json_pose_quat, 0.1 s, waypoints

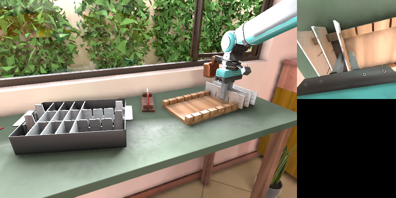R 570 -165 799, 0 0 -100, 9 100 0, 18. Camera 153 513 1103, 76 -50 -41, -55 -84 0
{"arm": {"position": [0.570, -0.165, 0.799], "rotation": [0.001, 0.044, 0.999, 0.000], "gripper": 0.018}}

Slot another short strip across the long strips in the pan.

{"arm": {"rotation": [0.001, 0.043, 0.999, 0.003], "gripper": 0.000}}
